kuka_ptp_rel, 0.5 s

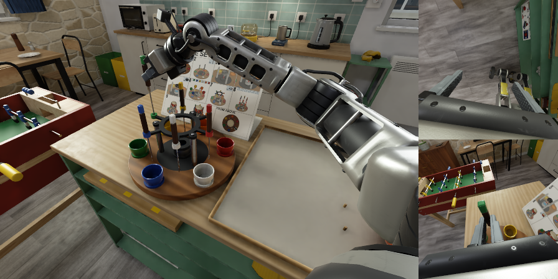R joints 76 46 -56 85 -109 58 7, 653 -216 268, 73 37 -57, 45 -89 0, 11. L joints 114 79 -92 121 -74 106 -135, 330 330 231, 0 0 -100, 0 -100 0, 110. Torso joints 389. Base. Head -34 37. Camera 112 -49 456, 66 -45 -61, -56 -83 0

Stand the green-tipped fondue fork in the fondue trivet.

R: PTP_REL {A1 -4.10, A2 0.78, A3 -0.69, A4 1.10, A5 -1.80, A6 -3.95, A7 0.32}
R: GRIP(0.0)
